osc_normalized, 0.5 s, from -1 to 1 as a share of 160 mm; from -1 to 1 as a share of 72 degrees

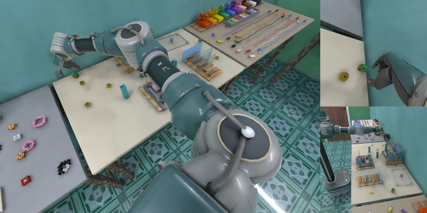R 806 -162 63, 26 -38 -89, 83 56 0, 22, tips 15 21 124, 15 72 126, 6 43 74, -10 40 66, -21 39 59. Base. Head -48 57. Camera 102 -55 540, 36 -41 -84, -74 -67 0

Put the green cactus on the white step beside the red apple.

[0.036, 0.088, -0.197, -0.004, -0.002, 0.040, 0.55, 0.000, 0.000, 0.000, 0.000, 0.000, 0.000, 0.000, 0.000, 0.000, 0.000, 0.000, 0.000, 0.000, 0.000, 0.000, 0.000, 0.000, 0.000, 0.000, 0.000]
